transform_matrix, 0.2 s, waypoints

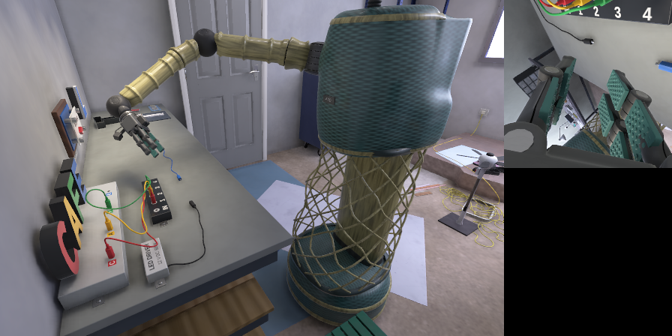R 825 -217 161, -35 74 -57, -49 -66 -57, 39. Base. Camera 865 716 516, -38 -80 -46, -90 44 -2
matrix: 0.799 -0.486 -0.354 0.825 -0.075 -0.665 0.743 -0.217 -0.597 -0.567 -0.568 0.161; gripper: 0.039
base: 0.000 0.000 0.000

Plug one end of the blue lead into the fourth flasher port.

matrix: 0.659 -0.684 -0.311 0.807 -0.192 -0.554 0.810 -0.230 -0.727 -0.474 -0.497 0.145
